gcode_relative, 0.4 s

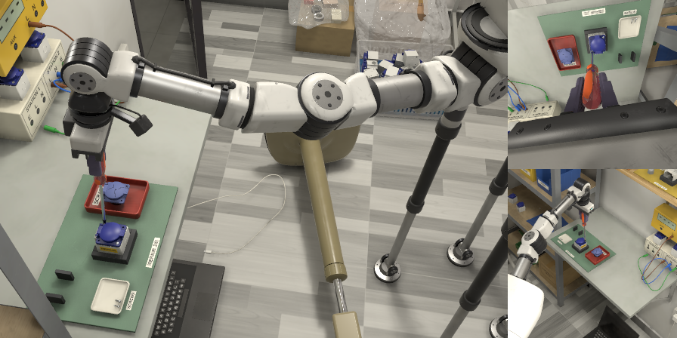R 959 -32 255, 14 -2 -99, 34 94 3, 22. Base. Camera 883 662 1066, -18 -59 -79, -96 29 0

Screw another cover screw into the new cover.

G91 G1 X-0.9 Y-0.4 Z-0.1 A5.5 B1.4 C-46.2 S0.3
